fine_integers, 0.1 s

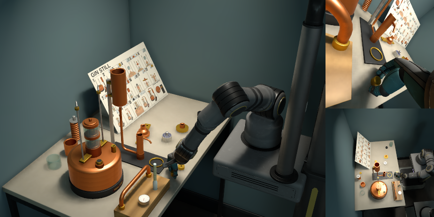R 357 119 755, 1 0 -100, 70 -72 0, 32, tips 13 15 105, 17 61 106, 3 59 105. Base. Camera -203 1271 1841, 40 -75 -53, -89 -46 0
35743,11860,75452,-29111,-11775,-117,3209,1294,1525,10461,1743,6136,10550,323,5851,10538,0,0,0

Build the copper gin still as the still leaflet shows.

35742,11854,75458,-29111,-11777,-115,2316,1294,2025,10461,1743,5536,10550,323,5351,10538,2,-1,0
